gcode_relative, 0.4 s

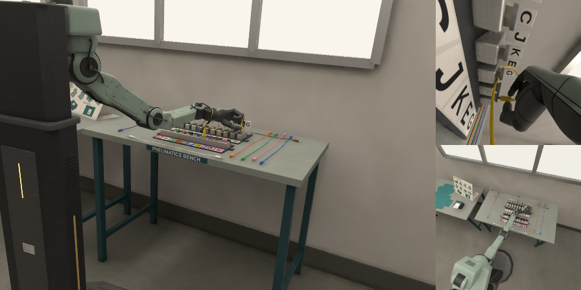R 853 -384 933, -4 -93 -36, 97 -13 21, 7, tips 23 38 129, 24 75 131, 8 53 89, -13 48 80. Base. Camera -875 -831 1400, 90 30 -31, 34 -94 7

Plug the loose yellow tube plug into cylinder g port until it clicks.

G91 G1 X-0.7 Y0.7 Z9.5 A0.2 B0.8 C0.1 S7.2
M100 (middle) -1.0 0.3 1.4
